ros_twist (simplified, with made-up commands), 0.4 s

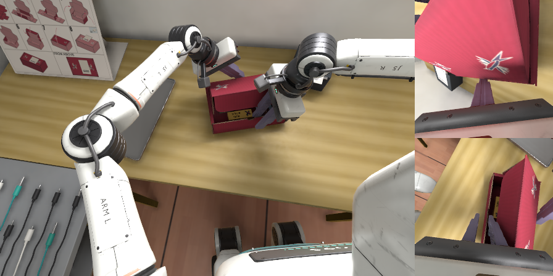R 467 3 74, 3 26 -97, 100 6 5, 27. L 637 33 66, 18 -56 -81, 6 82 -56, 0. Base. Camera 185 133 643, 39 4 -92, -8 -99 -8

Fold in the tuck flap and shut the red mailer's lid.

right_twist: {linear: {x: 0.000, y: 0.000, z: 0.000}, angular: {x: 0.00, y: 0.00, z: 0.00}}
right_gripper: {position: 0.028}
left_twist: {linear: {x: -0.014, y: 0.016, z: 0.137}, angular: {x: 0.00, y: 0.10, z: 0.02}}
left_gripper: {position: 0.000}
cmd_vel: {linear: {x: 0.000, y: 0.000}, angular: {z: 0.000}}
